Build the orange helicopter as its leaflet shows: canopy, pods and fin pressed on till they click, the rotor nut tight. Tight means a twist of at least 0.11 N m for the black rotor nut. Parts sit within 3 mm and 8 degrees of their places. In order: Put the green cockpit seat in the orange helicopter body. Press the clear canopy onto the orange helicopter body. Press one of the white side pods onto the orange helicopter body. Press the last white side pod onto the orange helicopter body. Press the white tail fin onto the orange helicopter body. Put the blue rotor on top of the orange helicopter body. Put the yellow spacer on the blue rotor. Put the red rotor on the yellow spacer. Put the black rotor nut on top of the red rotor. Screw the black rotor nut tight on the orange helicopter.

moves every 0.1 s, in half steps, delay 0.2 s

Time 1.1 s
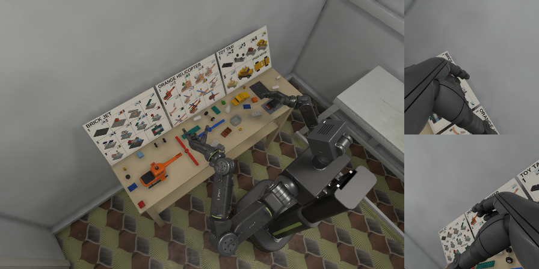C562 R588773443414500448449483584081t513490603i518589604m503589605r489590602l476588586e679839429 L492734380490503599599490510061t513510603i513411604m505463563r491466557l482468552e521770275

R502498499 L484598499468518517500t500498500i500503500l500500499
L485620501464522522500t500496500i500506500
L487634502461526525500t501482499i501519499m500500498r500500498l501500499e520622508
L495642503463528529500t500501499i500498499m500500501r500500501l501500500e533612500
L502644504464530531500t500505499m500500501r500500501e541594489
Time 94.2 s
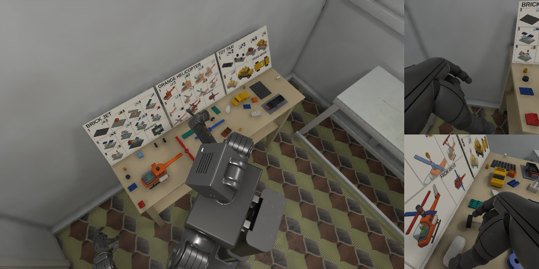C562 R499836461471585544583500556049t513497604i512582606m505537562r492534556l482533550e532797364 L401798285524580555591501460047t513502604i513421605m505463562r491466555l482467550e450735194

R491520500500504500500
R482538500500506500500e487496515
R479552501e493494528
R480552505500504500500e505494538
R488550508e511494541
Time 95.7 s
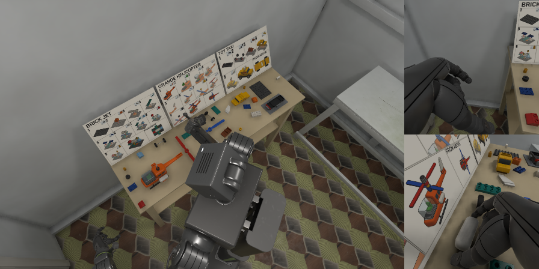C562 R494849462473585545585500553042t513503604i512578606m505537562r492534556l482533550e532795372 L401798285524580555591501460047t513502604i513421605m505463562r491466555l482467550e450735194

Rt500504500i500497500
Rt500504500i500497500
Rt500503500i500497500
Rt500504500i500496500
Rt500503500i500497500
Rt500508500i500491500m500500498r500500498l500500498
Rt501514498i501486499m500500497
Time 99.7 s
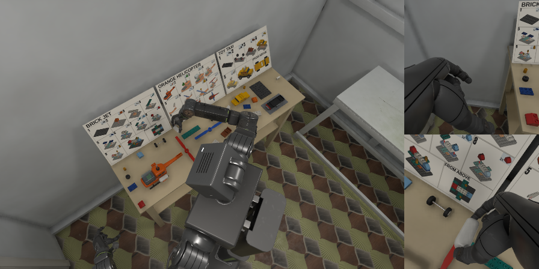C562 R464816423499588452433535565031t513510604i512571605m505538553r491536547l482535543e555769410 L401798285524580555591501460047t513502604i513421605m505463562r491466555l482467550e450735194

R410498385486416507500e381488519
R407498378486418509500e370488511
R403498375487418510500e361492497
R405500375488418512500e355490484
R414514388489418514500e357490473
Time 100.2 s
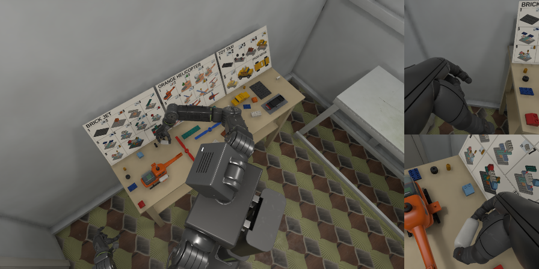C562 R449816402525583450408537516031t513510604i512571605m505538553r491536547l482535543e534767415 L401798285524580555591501460047t513502604i513421605m505463562r491466555l482467550e450735194

R429534405489418514500e362488461
R449562435488420512500e374490453
R471584463490426511500e388494447
R488586484492444511500e413502448
R497574495495464509500
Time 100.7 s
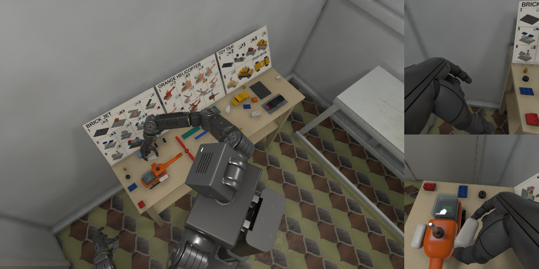C562 R434820381544582462412529462031t513510604i512571605m505538553r491536547l482535543e508766410 L401798285524580555591501460047t513502604i513421605m505463562r491466555l482467550e450734194

R502550499
hold
hold
hold
hold
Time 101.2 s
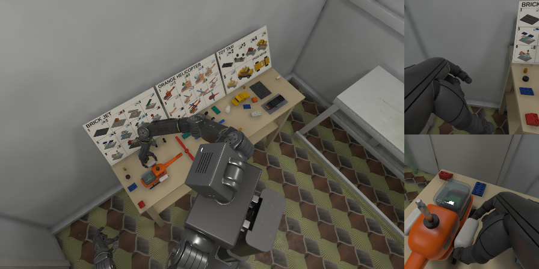C562 R432834380549582471424524440031t513510604i512571605m505538553r491536547l482535543e496767402 L401798285524580555591501460047t513502604i513421605m505463562r491466555l482467550e450734194

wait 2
R503502501503496501500
R504506500504492503500
R505508502506488504500
R505510502506486504500t500516498i502485499
R505508502
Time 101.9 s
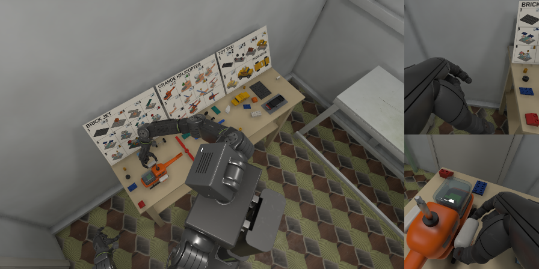C562 R432835380548583473425524439031t513510604i512571605m505538553r491536547l482535543e496767402 L401798285524580555591501460047t513502604i513421605m505463562r491466555l482467550e450734194

R504508500504494503500
R502508499
R502508499
R504506500
R505502502
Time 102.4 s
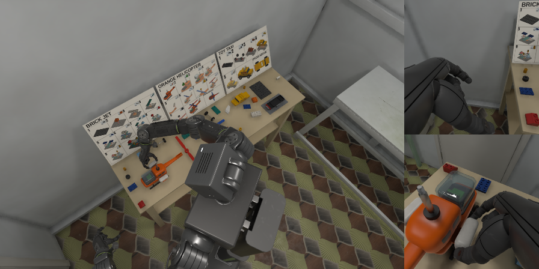C562 R432837380548585478428524435031t512511604i513571605m505538553r491536547l482535543e495767401 L401798285524580555591501460047t513502604i513421605m505463562r491466555l482467550e450734194

R508502503
R509502505498500501500
R510502506492500511500
R508500507483500521500
R510500506476500529500
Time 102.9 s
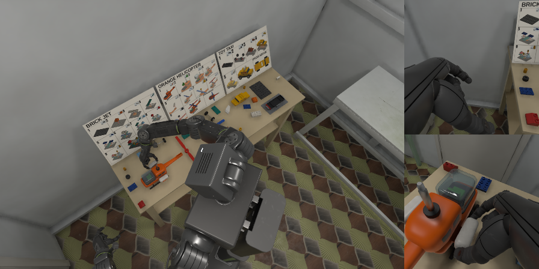C562 R433837380548585478428524435031t512511604i513571605m505538553r491536547l482535543e495767401 L401798285524580555591501460047t513502604i513421605m505463562r491466555l482467550e450734194

R510500506473500533500
R509504505481500525500
R505508502
R503510501494500507500
R502510499
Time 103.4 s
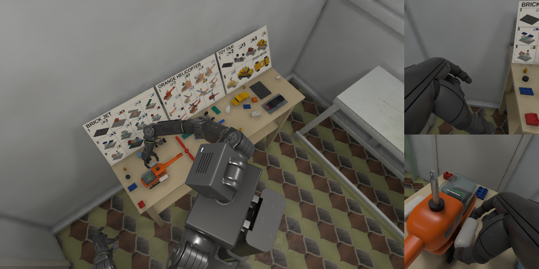C562 R434838381534588467426504433031t512511604i513571605m505538553r491536547l482535543e501771402 L401798285524580555591501460047t513502604i513421605m505463562r491466555l482467550e450734194

R502508499t502516498
R502506499
hold
hold
hold
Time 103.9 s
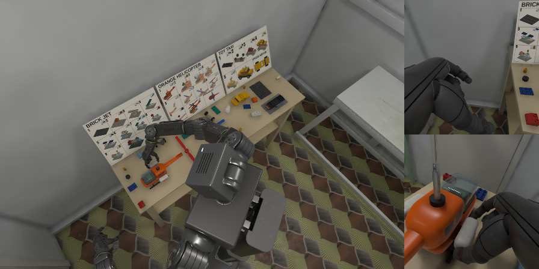C562 R434839381532588465426500433031t513511604i513571605m505538553r491536547l482535543e501771401 L401798285524580555591501460047t513502604i513421605m505463562r491466555l482467550e450735194

R502498499
hold
R503500501
hold
R503498501
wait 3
Rt501511499i500489500
R502500499t500503500i500497500
Rt500499500i500501500
Rt500499500i500501500
Rt500498500i500502500
Rt500498500i500502500
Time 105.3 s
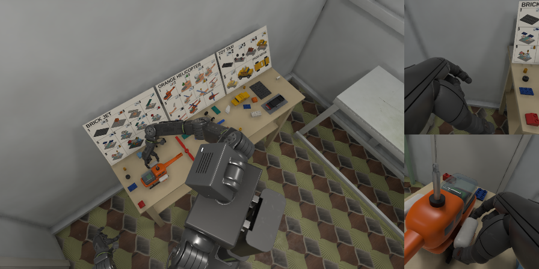C562 R433839381532588465426500433034t513509605i513573605m505538553r491536547l482535543e501771401 L401798285524580555591501460047t513502604i513421605m505463562r491466555l482467550e450735194

Rt500492500i500506500m500500502r500500501l500500501
Rt500491500i500507500m500499505r500500503l500498502
Rt499493500i499504500m500498506r500499503l501498505
Rm500499506r500498505l500499503
R503494501m500500505r500500503l501498503
R503474505500502500500r500501503l501499502
R506452513497506499500r500500502l501499502
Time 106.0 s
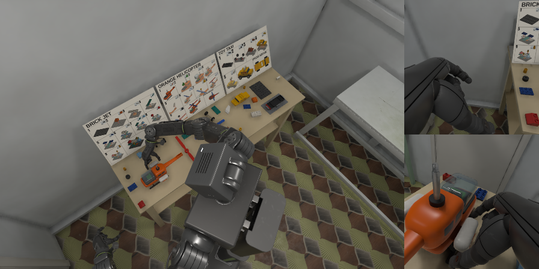C562 R433839381532588465426500433046t513499605i513580606m505536559r491535551l482534547e501771401 L401798285524580555591501460047t513502604i513421605m505463562r491466555l482467550e450734194

R521426530491518500500r500500502
R538408548486532498500l500500501
R559404574481546498500r500500501
R573408594480554496500r500499501l500500501
R584422611483556497500e634454563
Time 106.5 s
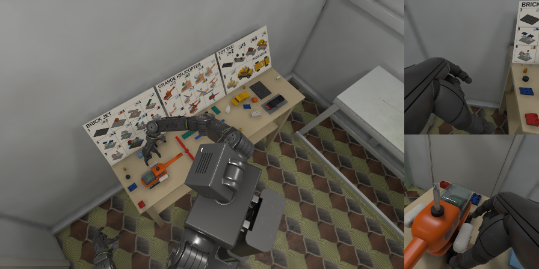C562 R435830384529587460421498439046t512499605i512580606m505536562r491535554l482532549e509769407 L401798285524580555591501460047t513502604i513421605m505463562r491466555l482467550e450734194

R590438619488556497500e629446554
R592452625492552497500e621440545
R592466625496550497500
R590482621502544499500
R584498611505538497500
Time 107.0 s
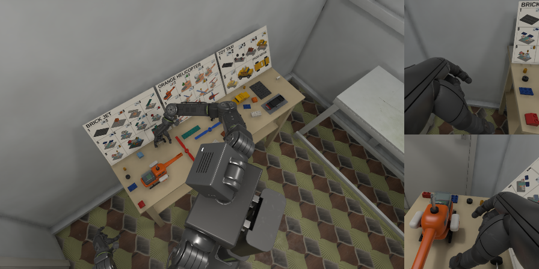C562 R450816404513582445405495471046t512499605i512580606m505536562r491534555l482532550e534761419 L401798285524580555591501460047t513502604i513421605m505463562r491466555l482467550e450735194

R569506589506530499500
R551508566505522497500
R532506540504514498500
hold
hold
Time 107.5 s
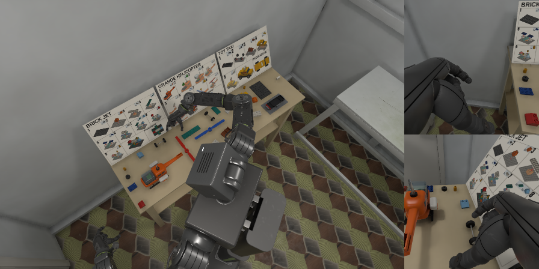C562 R464815424500583445400496495046t512499605i512580606m505536562r491534555l482532550e549752422 L401798285524580555591501460047t513502604i513421605m505463562r491466555l482467550e450735194

hold
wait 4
R503498496
hold
hold
R501500497
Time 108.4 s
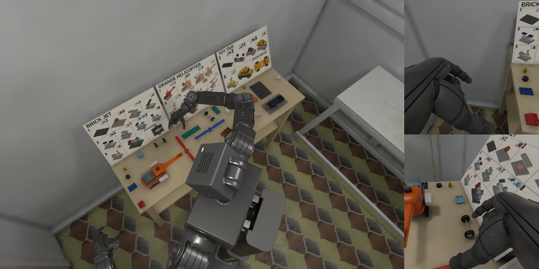C562 R466815426499584445400497498046t512499605i512580606m505536562r491534555l482532550e550752422 L401798285524580555591501460047t513502604i513421605m505463562r491466555l482467550e450735194

hold
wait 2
B500499499
B498491493
B493478482
B489465470
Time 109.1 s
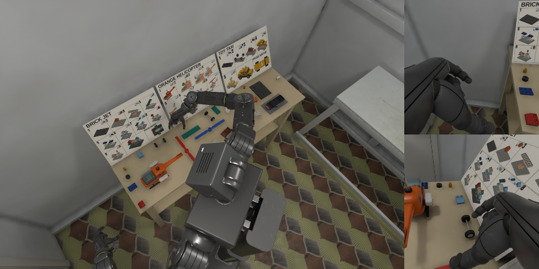C562 R466815426499584445400497498046t512499605i512580606m505536562r491534555l482532550e551752422 L401798286524580555591501459047t513502604i513421605m505463562r491466555l482467550e450735194

B485454461
B483447455
B481444453
B482446454
B485452460
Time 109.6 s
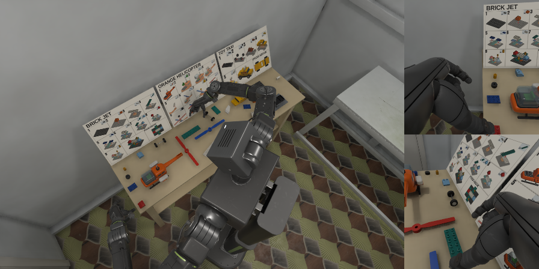C562 R499816450492584446401497511046t512499605i512580606m505536562r491534555l482532550e578751433 L417798319531580551585501448047t513502604i513421605m505463562r491466555l482467550e453735218

B489463469
B492476480
B496489490
B499490491
B500481484
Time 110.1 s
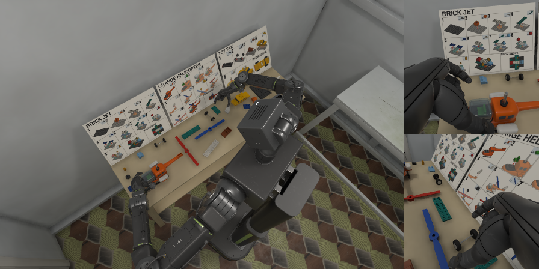C562 R532816468485583447403497522046t512499605i512580606m505536562r491534555l482532550e611751443 L435798347536580547579501439047t513502604i513421605m505463562r491466555l482467550e459735245

B499466473
B497454463
B496446457
B496444454
B496446456
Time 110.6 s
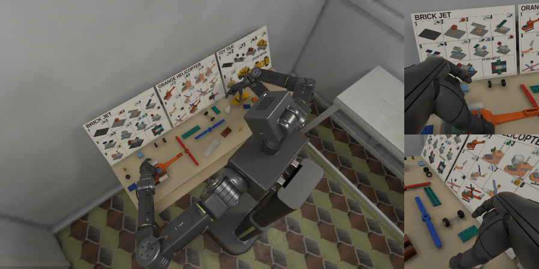C562 R554815480481584449405498531046t512499605i512580606m505536562r491534555l482532550e629752448 L446798369541580544573501432047t513502604i513421605m505463562r491466555l482467550e462735263

B496451460
B497460467
B498473477
B499487489
hold
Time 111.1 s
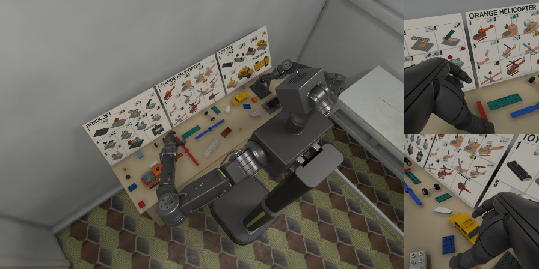C562 R594815498474584452410497544046t512499605i512580606m505536562r491534555l482532550e665751455 L472798403546580538563501422047t513502604i513421605m505463562r491466555l482467550e472735297

hold
hold
hold
hold
hold
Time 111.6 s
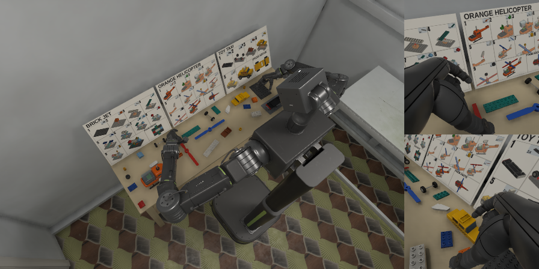C562 R596815498474584452411497545046t512499605i512580606m505536562r491534555l482532550e670752455 L473798404547580538562501421047t513502604i513421605m505463562r491466555l482467550e474735301

hold
hold
L509476509496496497500t500498500i500501500
L522452527492492493500t500495501i500504501
L539420550485486487500t500499500i500501500
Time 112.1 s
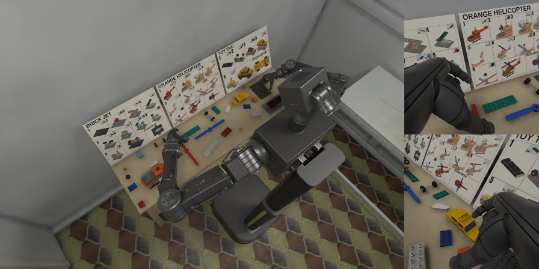C562 R597815498473584452411497545046t512499605i512580606m505536562r491534555l482532550e670752455 L474798405547580537562501421047t513502604i513421605m505463562r491466555l482467550e474735301

L554408567482480484500
L572428586477476484500
L586462598478474486500
L596508605480474490500
L600540608484474494500
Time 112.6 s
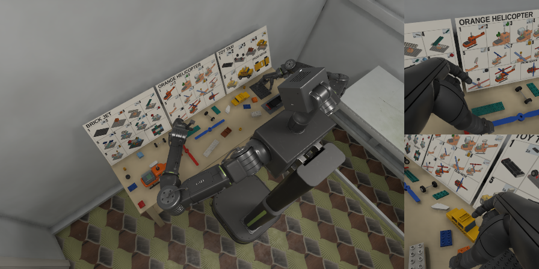C562 R597815498473584452411497545046t512499605i512580606m505536562r491534555l482532550e670752455 L483785416550580534569486429045t513500605i513422606m505463562r491466555l482467550e472740307

L605558605488476499500e536616651
L609564603493478503500e551604646
L612566602496480506500e565594642
L614566601500480509500e579586635
L612574597503480512500e590578621
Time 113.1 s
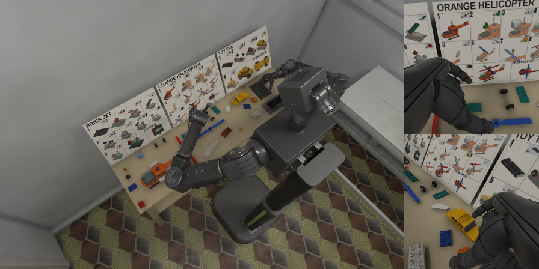C562 R597815499473584452411497545046t512499605i512580606m505536562r491534555l482532550e670751455 L502793437547582533579478443046t513500605i513422605m505463562r491466555l482467550e476764334

L609582594508482512500e599570606
L605594585512484512500e603564586
L599606579515486513500e607558571
L594614573517486512500e611552561
L591620570517486512500e613544557
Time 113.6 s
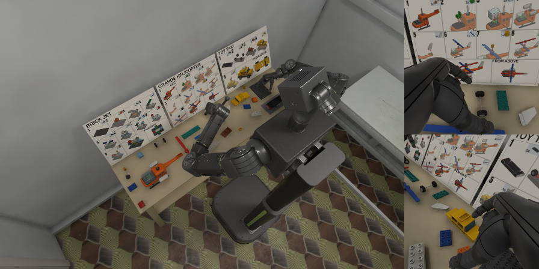C562 R597815499473584452411497545046t512499605i512580606m505536562r491534555l482532550e670751455 L522808456537583541587485453046t513500604i513422605m505463562r491466555l482467550e492779357

L586618565519488511500e614534554
L580610557517490512500e611524552
L566592546516492510500e597514545
L550572531
L533546518
